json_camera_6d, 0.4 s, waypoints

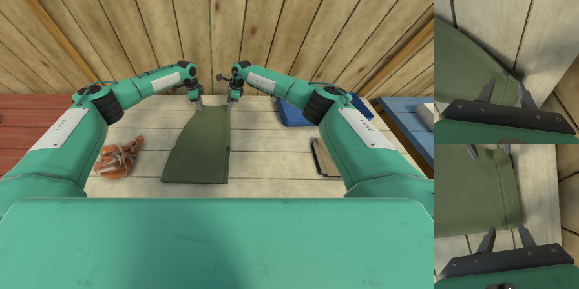R 66 -226 819, -20 51 83, 1 -85 53, 50. L -95 -224 818, 20 52 83, 1 -85 53, 51. Base. Head 0 58. Camera 1436, 0 -53 -85
{"right": {"position": [0.066, -0.226, 0.819], "rotation": [-0.979, -0.115, -0.170, 0.008, -0.851, 0.526], "gripper": 0.050}, "left": {"position": [-0.095, -0.224, 0.818], "rotation": [-0.979, 0.102, 0.176, 0.008, -0.847, 0.531], "gripper": 0.051}, "base": [0.000, 0.000, 0.000], "head": [0.000, 1.011]}

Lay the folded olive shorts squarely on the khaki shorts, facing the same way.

{"right": {"position": [0.066, -0.219, 0.827], "rotation": [-0.979, -0.115, -0.170, 0.009, -0.851, 0.525], "gripper": 0.050}, "left": {"position": [-0.075, -0.221, 0.830], "rotation": [-0.979, 0.100, 0.176, 0.007, -0.852, 0.524], "gripper": 0.051}, "base": [0.000, 0.000, 0.001], "head": [-0.001, 1.009]}
